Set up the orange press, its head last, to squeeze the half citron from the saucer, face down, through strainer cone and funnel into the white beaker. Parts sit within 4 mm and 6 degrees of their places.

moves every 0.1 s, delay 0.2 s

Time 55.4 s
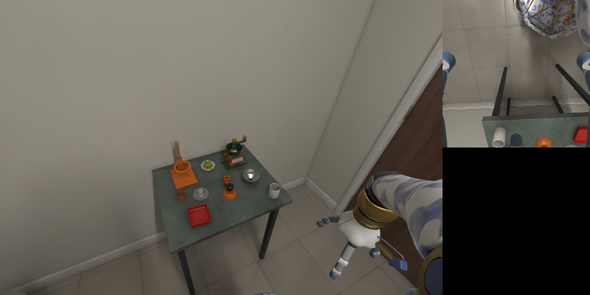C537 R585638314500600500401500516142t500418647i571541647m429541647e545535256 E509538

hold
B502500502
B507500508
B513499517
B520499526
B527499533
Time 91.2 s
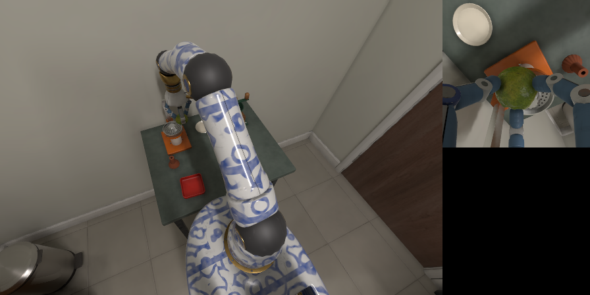C555 R455652398500600501439501421041t500472646i525515645m476514646e493559332 E476555

R496501499
hold
hold
R496504499
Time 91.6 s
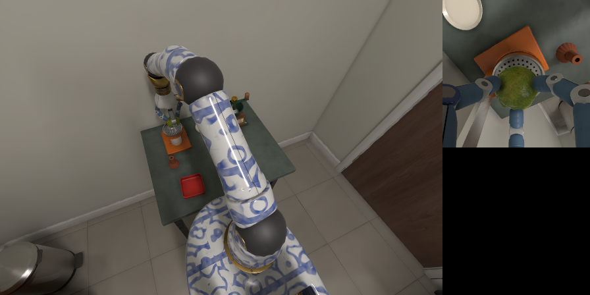C555 R448652395501600500440500420041t500472646i525515645m476514646e490560332 E476555

R492508499
R493509499
R496509500
R498508500501500501500
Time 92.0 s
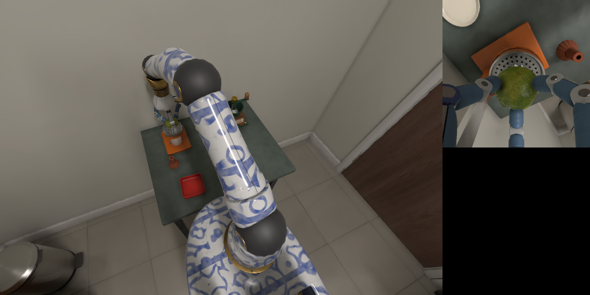C555 R446654395500600500440500420041t500472646i525515645m476514646e489561333 E476555

R499507500t500506498i492495498m507495498
R501503500500500500500t500502499i497498499m503498499
Rt500499500i501500500m499500500
R500500500t500499500i501501500m499501500
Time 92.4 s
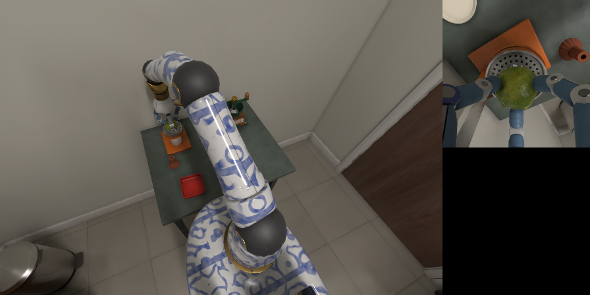C555 R445658394500600500440500420041t500471646i525515646m476514646e488563333 E476555

Rt500498500i502501500m499501500
Rt500498500i502501500m498501500
Rt500494500i505503500m495503500
Rt500492500i506503500m493504500
Rt500494500
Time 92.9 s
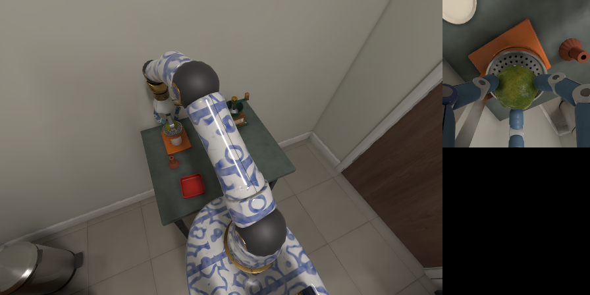C555 R445658395500600500440500420047t500468646i528516646m473515646e488563333 E476555

hold
hold
Ri501501500
Rm499500500
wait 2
R500491500
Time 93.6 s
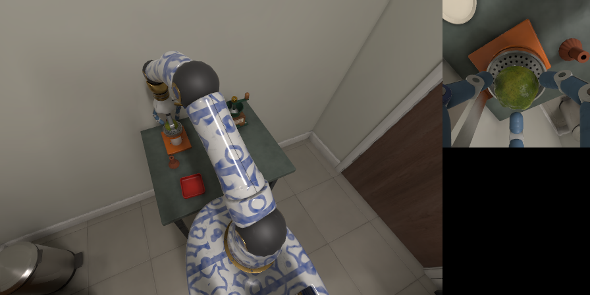C555 R445658395500600500440500420061t500461646i533519646m467519646e488563333 E476555

R501482500t500502500i499499500m501499500
R506481497t500503500i497498500m503498500
R512485495t500501500i499499500m501500500
R523486490500502500500t500502500i497498500m503498500
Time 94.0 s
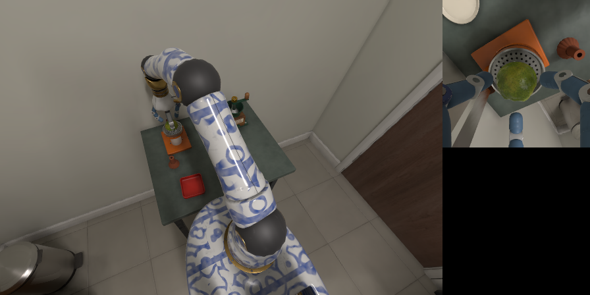C555 R445654395500600500440500420061t500462646i534519646m466519646e489562332 E476555

R534488484500503500500t500499500i500500501m500501500
R543491481500504500500
R546497481499504500500
R546504481499504499500
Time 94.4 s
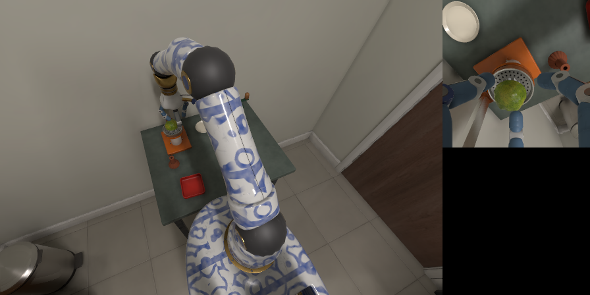C555 R457648389499600501438500422056t500464646i531518646m469518646e495553327 E476555

R546510481499505499500
R545515481499505499500
R543519482500505499500
R542522483500505500500
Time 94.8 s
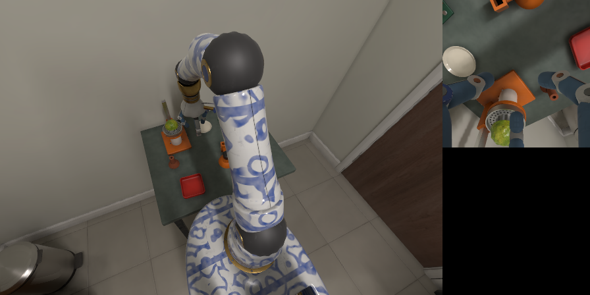C555 R475649382499600501433500426058t500463646i532518647m468519646e505544319 E476555

R542523483499505500500
R541522483499504499500
R539520483500503499500
R532514485500503500500
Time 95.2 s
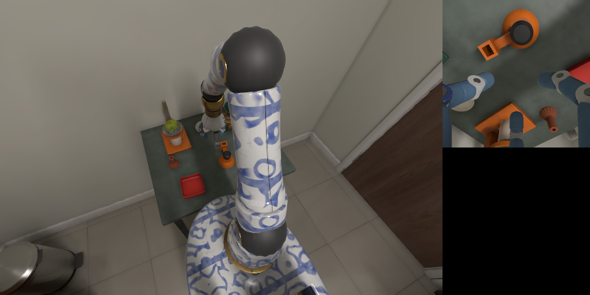C555 R496660373499600500427500432058t500463646i532518647m468519646e512541317 E476555

R523509489
R512504495e500500498
R503501499e496500499
Re498500500
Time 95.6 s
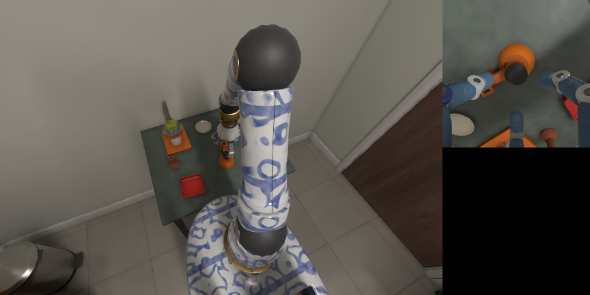C555 R508666367499600500425500434058t500463646i532518647m468519646e517540317 E476555

hold
R500501500t500502501i497499500m501499501
R498509501t500504501i496498500m503498501
R496519501t500502500i499500500m501499500
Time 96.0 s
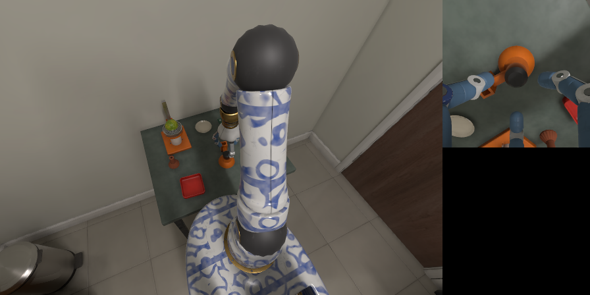C555 R509666367500600500425500434058t500463646i532518647m468519646e516540316 E476555

R497526501t500507498i492495498m508495498
R498527500t500504500i498499500m502498500
R499522500t500505500i496497500m504498500
R500515500t500504501i497498501m503498501
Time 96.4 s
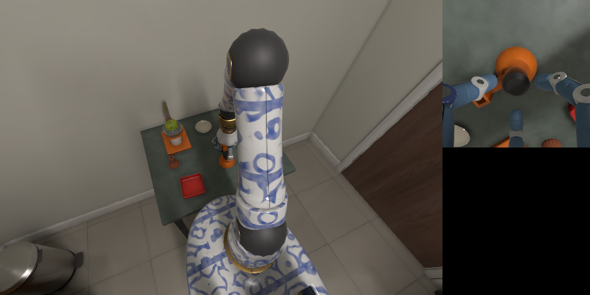C555 R508673368500600500425500434051t500467646i529517647m471517646e515544322 E476555

R501508500t500504500m504498500
Rt500505498i494497498m506496498
Rt500512496i486492494m514492494
Rt500500501i500501500m501500500
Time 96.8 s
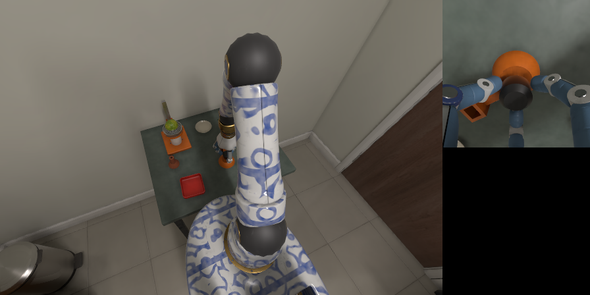C555 R507681368500600500425500434038t500473647i523513647m476514647e514548327 E476555

Rt500500501i499499500m501500500
Rt500507497i489494496m510494496
Rt500517492i478487489m521488489
Rt500522489i472484483m528484484
R500498500m527485484
R500492500
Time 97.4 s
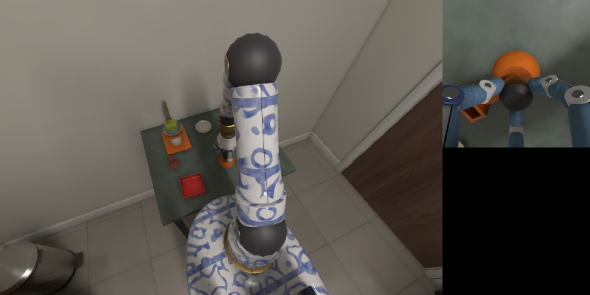C555 R507681367500600500425500434032t500476646i520512646m479512646e514548327 E476555

R499483501
R495472502
R490463504500499500500
R482459507500497500500
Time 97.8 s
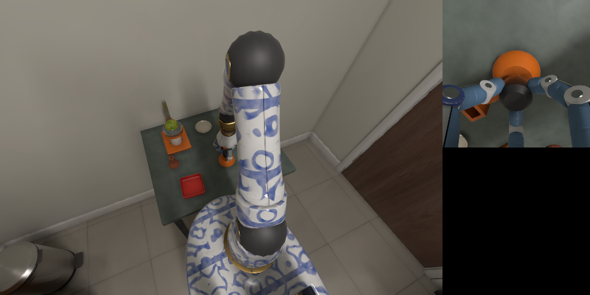C555 R507676368500600500425500434031t500476646i520511646m479512645e514546325 E476555

R476458510500497500500
R472458512500497500500
R470460513500496500500
R468462513500496500500
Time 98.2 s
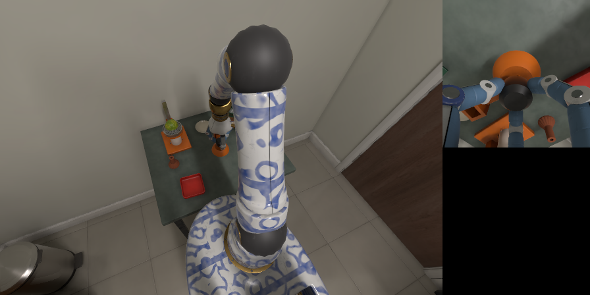C555 R498658371500600500427500432031t500476646i520511646m479512645e514540315 E476555

R467462513500496500500
R466463513500496500500
R466464514500496500500
R465466514501496501500
